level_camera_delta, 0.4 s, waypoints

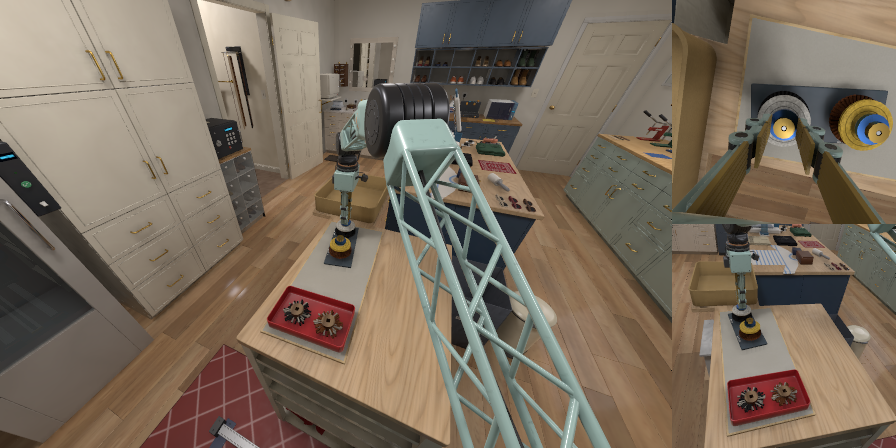R 46 593 872, 0 100 0, -28 0 -96, 40. Camera 719, 0 59 81, 100 0 0

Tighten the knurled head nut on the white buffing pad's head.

R500500500500424500500
